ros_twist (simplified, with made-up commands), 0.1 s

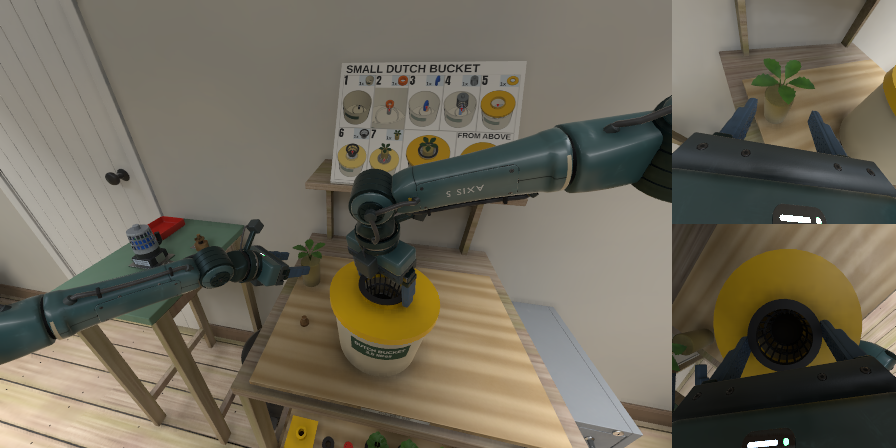R 460 -122 188, 18 -21 -96, -78 -63 0, 96. L 612 66 126, 61 -63 -49, -72 -69 -1, 72. Base. Camera 119 -6 529, 86 -6 -51, -7 -100 0

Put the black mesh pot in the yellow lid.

right_twist: {linear: {x: 0.000, y: 0.000, z: 0.000}, angular: {x: 0.00, y: 0.00, z: 0.00}}
right_gripper: {position: 0.110}
left_twist: {linear: {x: 0.073, y: -0.040, z: -0.059}, angular: {x: 0.00, y: 0.04, z: 0.00}}
left_gripper: {position: 0.072}
cmd_vel: {linear: {x: 0.000, y: 0.000}, angular: {z: 0.00}}
